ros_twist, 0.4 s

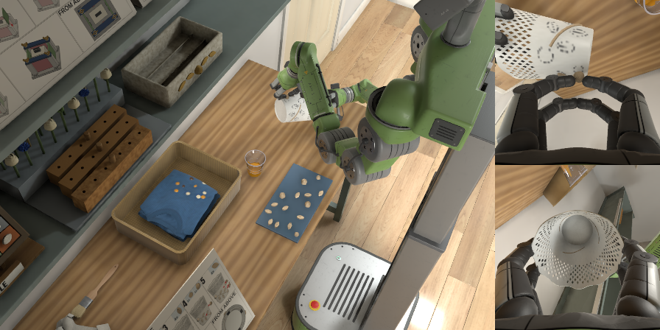R 437 -246 161, 57 81 14, -70 40 59, 112, tips 18 -65 147, 18 63 147, -18 64 147, -18 -62 147. L 510 -174 245, 28 -21 -94, 57 82 -2, 8, tips 18 14 132, 18 -11 132, -18 -6 129, -18 6 129. Base. Camera -22 1138 1606, 28 -55 -78, -87 -49 3

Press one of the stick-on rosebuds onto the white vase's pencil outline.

right_twist: {linear: {x: 0.000, y: 0.000, z: 0.000}, angular: {x: 0.00, y: 0.00, z: 0.00}}
right_gripper: {position: 0.097}
right_thumb: {thumb_x: 0.000, thumb_y: 0.000, thumb_z: 0.000}
right_index: {index_x: 0.000, index_y: 0.000, index_z: 0.000}
right_middle: {middle_x: 0.000, middle_y: 0.000, middle_z: 0.000}
right_ring: {ring_x: 0.000, ring_y: 0.000, ring_z: 0.000}
left_twist: {linear: {x: -0.002, y: -0.002, z: -0.023}, angular: {x: 0.03, y: 0.02, z: 0.00}}
left_gripper: {position: 0.000}
left_thumb: {thumb_x: 0.000, thumb_y: 0.000, thumb_z: 0.000}
left_index: {index_x: 0.000, index_y: 0.000, index_z: 0.000}
left_middle: {middle_x: 0.000, middle_y: 0.000, middle_z: 0.000}
left_ring: {ring_x: 0.000, ring_y: 0.000, ring_z: 0.000}
cmd_vel: {linear: {x: 0.000, y: 0.000}, angular: {z: 0.000}}
